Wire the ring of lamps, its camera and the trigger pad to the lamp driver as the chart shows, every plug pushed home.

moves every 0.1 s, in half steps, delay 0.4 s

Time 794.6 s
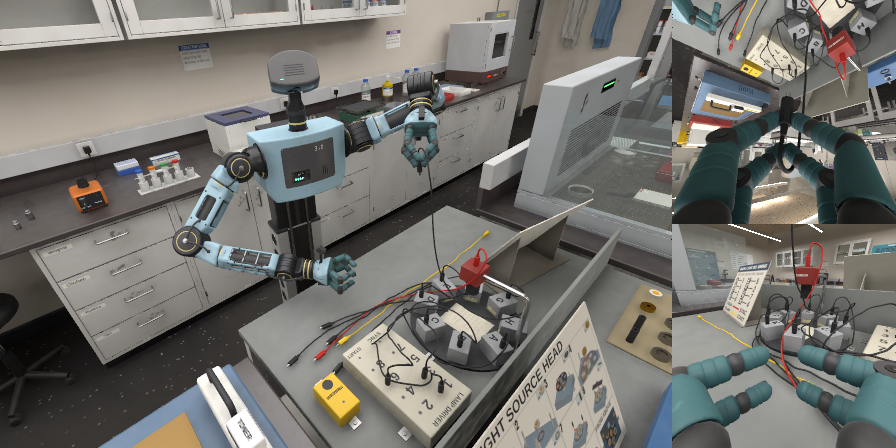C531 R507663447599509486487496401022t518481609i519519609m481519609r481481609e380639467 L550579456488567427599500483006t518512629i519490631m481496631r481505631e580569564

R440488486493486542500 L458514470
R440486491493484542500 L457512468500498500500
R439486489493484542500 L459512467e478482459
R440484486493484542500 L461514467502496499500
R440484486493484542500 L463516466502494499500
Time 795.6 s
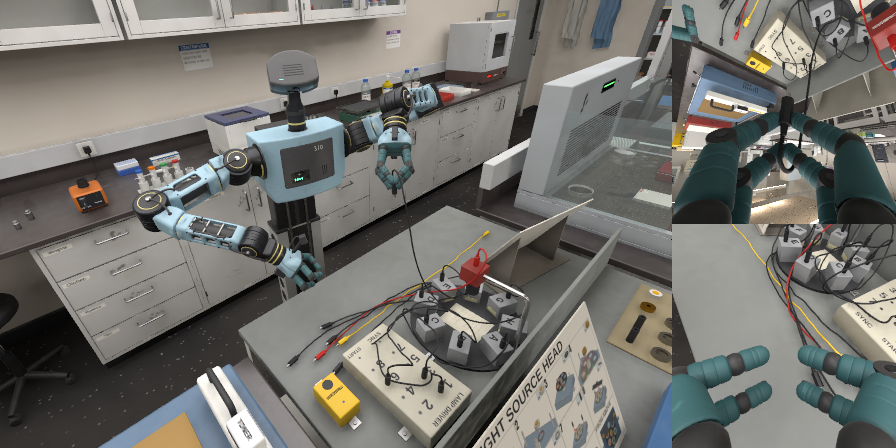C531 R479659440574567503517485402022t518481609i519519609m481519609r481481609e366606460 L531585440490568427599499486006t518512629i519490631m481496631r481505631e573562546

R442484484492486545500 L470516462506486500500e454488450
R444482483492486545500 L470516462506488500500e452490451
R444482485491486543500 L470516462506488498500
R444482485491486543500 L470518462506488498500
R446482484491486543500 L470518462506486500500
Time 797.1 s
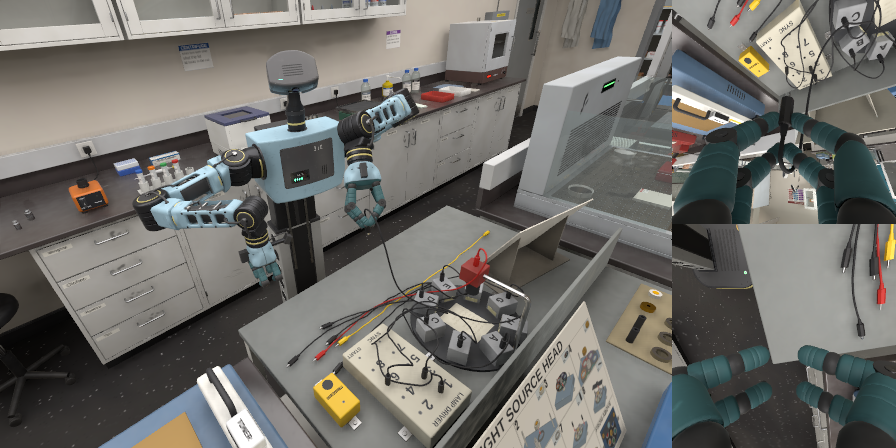C531 R445651430501600501551500414022t518481609i519519609m481519609r481481609e372603454 L514597415506578437600499509006t518512629i519490631m481496631r481505631e547560517

L504498505
R502500506
hold
hold
R501498502
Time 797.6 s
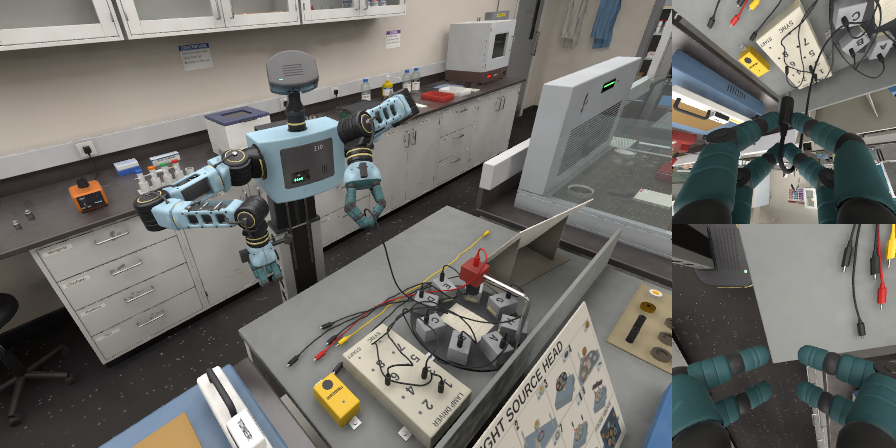C531 R445651430500600501551500414022t518481609i519519609m481519609r481481609e372603454 L514597415506578437600499509006t518512629i519490631m481496631r481505631e547560517

hold
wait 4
L504498505500498500500 B500499499
L507500508 B500498498
L512500511 B501497497
L515498514500498500500 B501497496
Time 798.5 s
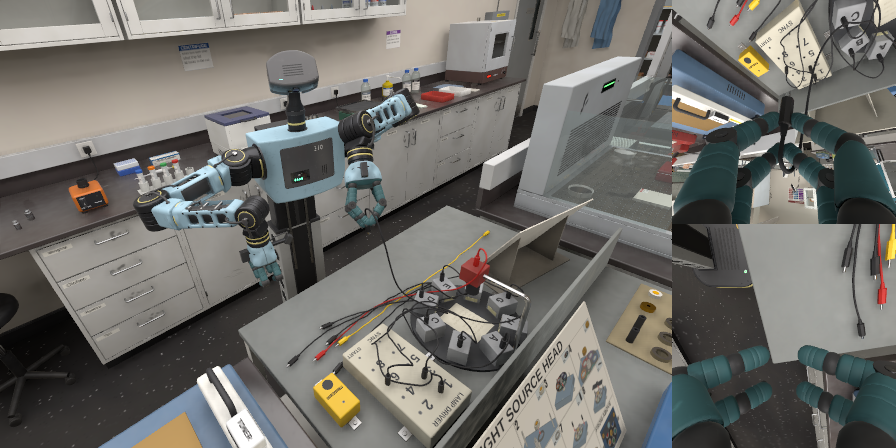C531 R445651430500600501551500414022t518481609i519519609m481519609r481481609e373603454 L514597415506578437600499509006t518512629i519490631m481496631r481505631e547560517

L522498516 B501496495
L525498519500498500500 B502494494
R501498504 L529498522500496500500 B502493493
L531500523500496500500 B502492491
L534500526500496500500 B502491490
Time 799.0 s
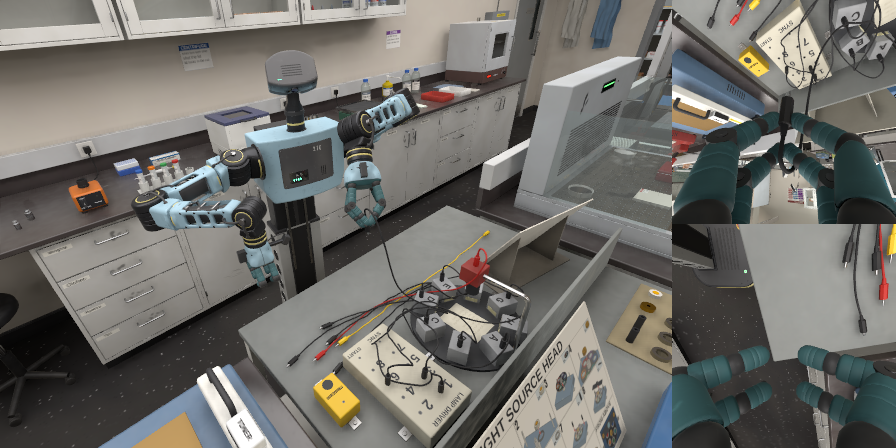C531 R443651429500600501550500414022t518481609i519519609m481519609r481481609e371603454 L514597415506578437600499509006t518512629i519490631m481496631r481505631e547559517

L540498531500494500500 B503491490
L544498531e529494528 B503490489
L549500534500494500500 B503489488
L550500536502494499500 B503488487
L551498538502492499500 B503488486
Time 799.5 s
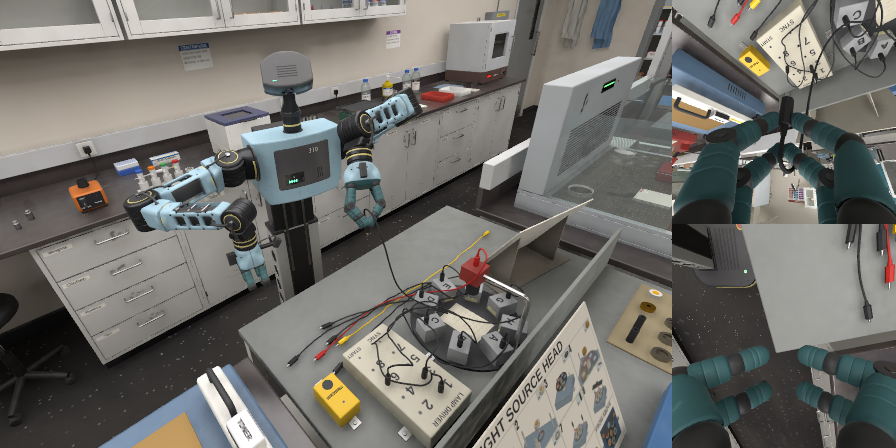C531 R436651427500600501548500412022t518481609i519519609m481519609r481481609e365603454 L513597414506577437600499509006t518512629i519490631m481496631r481505631e549559515

L555498538502492499500 B503487486
L558498541500492500500 B503486485
L561500543500492500500e540502543 B504486484
L563500544500492500500e539502546 B504486484
L566500545502492499500e538504549 B504485484
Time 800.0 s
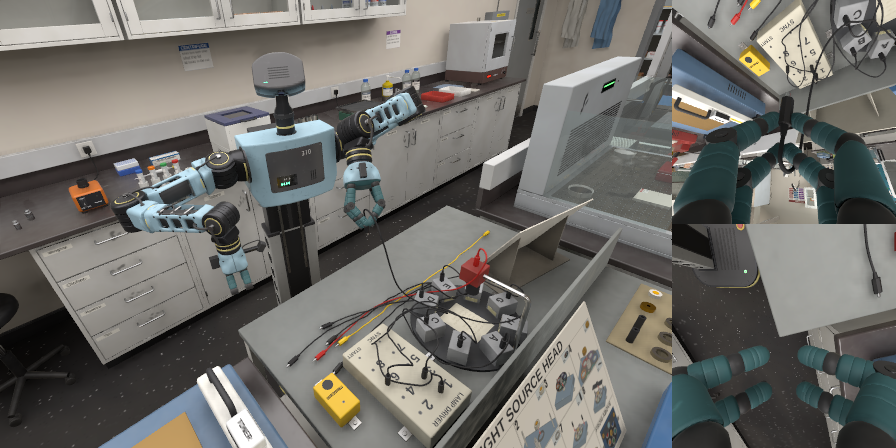C531 R426651424500600501543500410022t518481609i519519609m481519609r481481609e356603454 L513597414506577437600499509006t518512629i519490631m481496631r481505631e550558514

L567498547502492499500e538508550 B504484483
L567498547502492499500e538512550 B504484482
L567498547500492500500e539514552 B504484482
L569498548500490500500 B504484482
L572500550502490499500 B504483482
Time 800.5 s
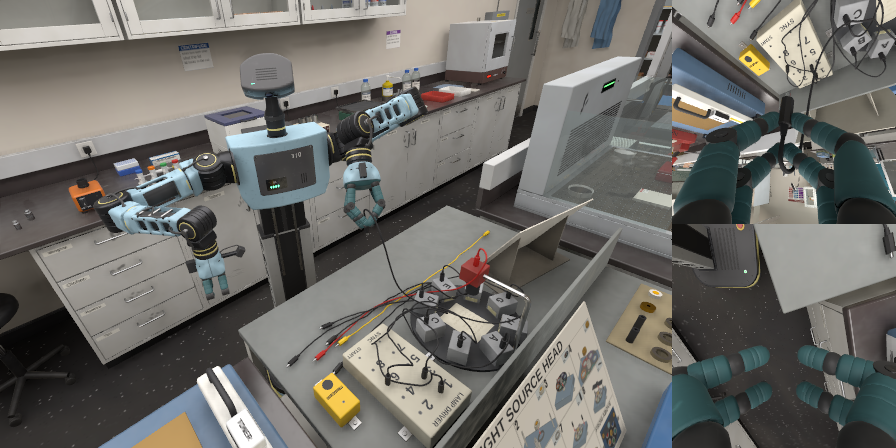C531 R411651420500600501537500407022t518481609i519519609m481519609r481481609e342603454 L513597414506577437600499509006t518512629i519490631m481496631r481505631e552559513

L572500550502490499500 B504483482
L571500548502492499500 B504484482
L569498546500492500500 B504484482
L571498548500492500500e527524554 B505484482
L569498548502490499500 B505484483
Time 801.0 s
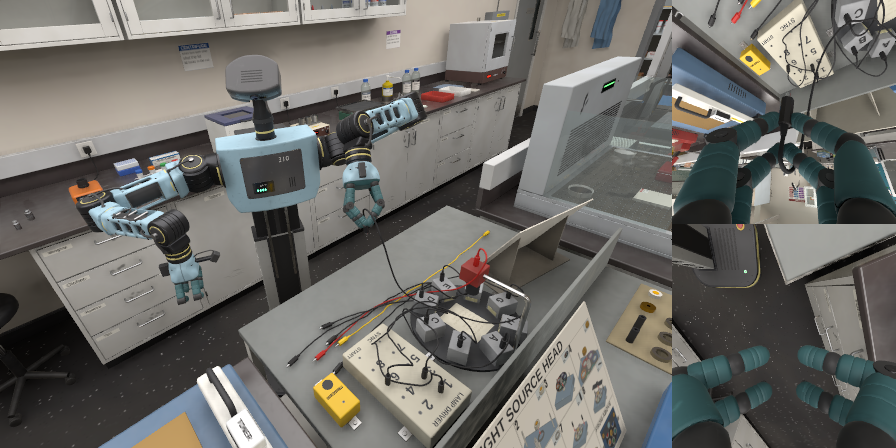C531 R397651417500600500531500405022t518481609i519519609m481519609r481481609e331603456 L513596414506577437600499509006t518512629i519490631m481496631r481505631e552562513

L569498546502490499500 B504484483
L566500545502492499500 B503485483
L562498545500492500500 B504485483
L562498545500492500500 B504485484
L560500541502492499500 B504486485
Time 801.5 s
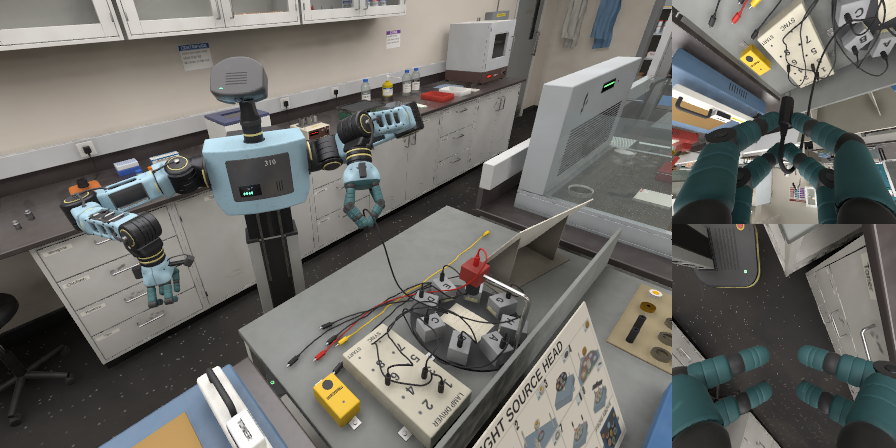C531 R381651415500600500525500403022t518481609i519519609m481519609r481481609e318603458 L513596414506577437600500508006t518512629i519490631m481496631r481505631e550569512

L558500540502492499500 B503487485
L557498538502492499500 B503487486
L553498537500492500500 B503488487
L549498534499494498500 B503489488
L546500531499494498500 B503490488
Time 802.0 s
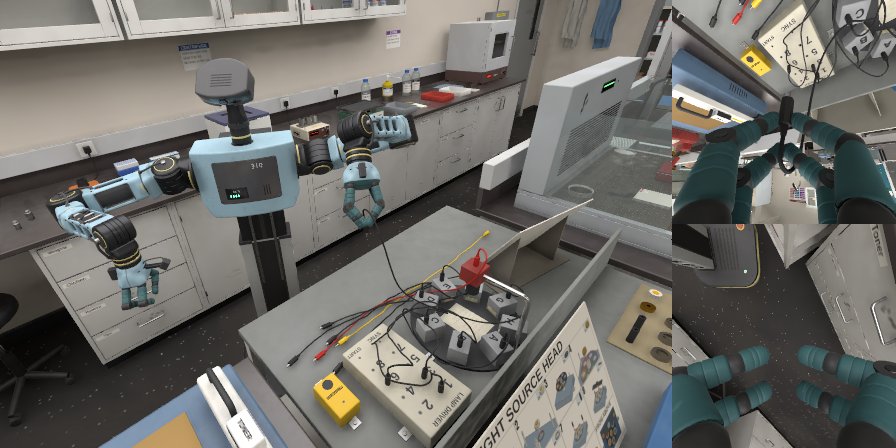C531 R366651414500600500519500402022t518481609i519519609m481519609r481481609e306603461 L513597414505577437600500508006t518512629i519490631m481496631r481505631e547578512

L544500530502494499500 B503490489
L539500527502494499500 B502491490
L534498525 B502492491
L529498524500496500500 B502493492
L528498520500496500500 B502494494
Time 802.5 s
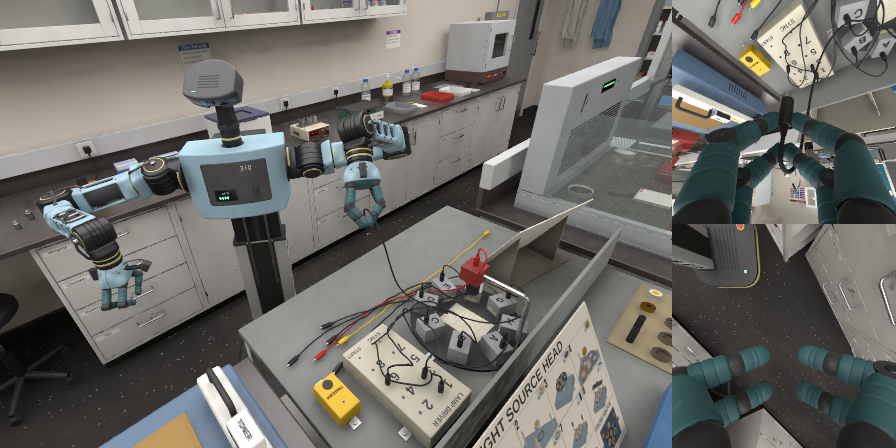C531 R355651414500600500514500401022t518481609i519519609m481519609r481481609e297603464 L513596414506577437600500508006t518512629i519490631m481496631r481505631e542586511

L525500517500496500500 B501495495
L520500514 B501496495
L515500512 B501497496
L510498509499498498500 B501498498
hold
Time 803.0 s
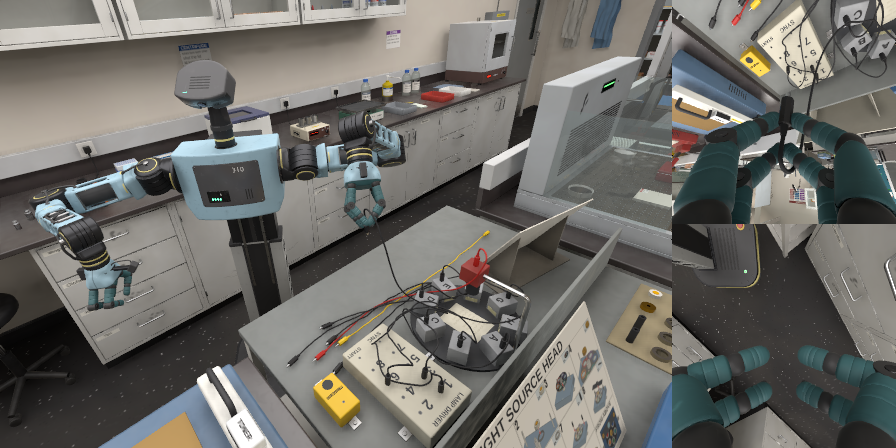C531 R347651415500600500510500401022t518481609i519519609m481519609r481481609e291603466 L513596414505578437600500508006t518512629i519490631m481496631r481505631e539591509

hold
hold
L525522485500496500500
L548544467500492500500
L566562457501490502500
